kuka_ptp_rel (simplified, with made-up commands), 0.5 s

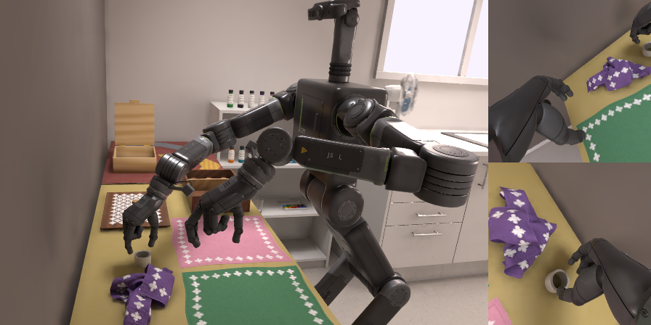R joints 66 -3 -80 54 43 -52 34, 575 124 56, 0 0 -100, 87 50 0, 30, tips 15 16 125, 15 78 126, 7 44 74, -10 40 66, -21 39 59. L joints 39 84 -38 118 64 -61 36, 431 396 212, 0 1 -100, -100 0 0, 67, tips 15 -6 125, 24 -87 126, 7 -88 126, -10 -40 66, -21 -39 59. Torso joints 345. Base. Camera 589 1107 587, -27 -92 -28, -96 25 7

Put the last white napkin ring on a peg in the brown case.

R: PTP_REL {A1 -0.16, A2 0.41, A3 -0.38, A4 0.58, A5 -0.13, A6 0.13, A7 0.45}
R: GRIP(31.0)
R: SET_thumb({thumb_x 0.0, thumb_y -1.4, thumb_z 0.0})
R: SET_index({index_x 0.0, index_y 1.3, index_z 0.0})
L: GRIP(67.3)
